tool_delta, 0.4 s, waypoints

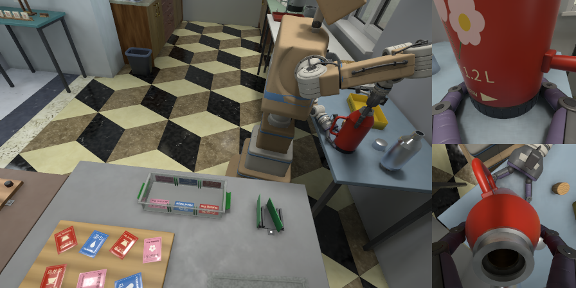R 711 595 795, 0 100 0, 68 0 73, 99, tips 0 -60 146, 0 56 147. L 706 760 804, 35 19 -92, -94 0 -35, 99, tips 0 58 147, 0 -58 147. Base. Camera 1552, 4 71 71, 100 -6 0

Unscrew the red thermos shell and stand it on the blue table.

R503500498499501392485t500541497i500440485 L500500500500500501486t500459495i500562485 B500500500
